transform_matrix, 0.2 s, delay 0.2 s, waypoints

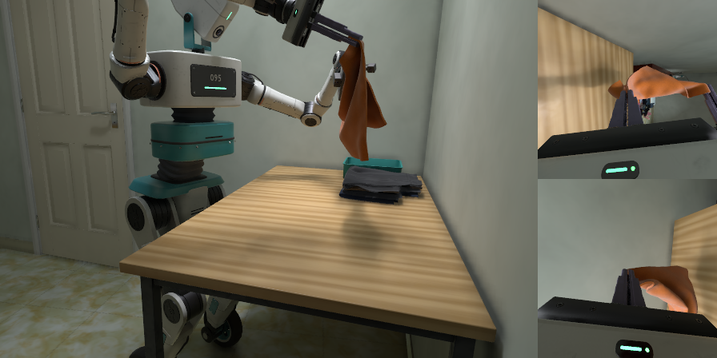R 646 -61 1253, 90 11 -42, -42 -2 -91, 3. L 560 152 1102, 46 -67 -58, 33 -47 82, 4. Base. Camera 997 -857 1120, -58 79 -22, 80 59 2
right matrix: 0.108 -0.421 0.901 0.646 -0.994 -0.024 0.108 -0.061 -0.024 -0.907 -0.421 1.253; gripper: 0.003
left matrix: 0.823 0.327 0.465 0.560 0.569 -0.475 -0.672 0.152 0.001 0.817 -0.577 1.102; gripper: 0.004
base: 0.000 0.000 0.000

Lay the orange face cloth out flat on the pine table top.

right matrix: 0.088 -0.421 0.903 0.648 -0.996 -0.036 0.080 -0.062 -0.002 -0.906 -0.422 1.254; gripper: 0.000
left matrix: 0.818 0.331 0.470 0.565 0.575 -0.470 -0.670 0.148 -0.001 0.818 -0.575 1.099; gripper: 0.000
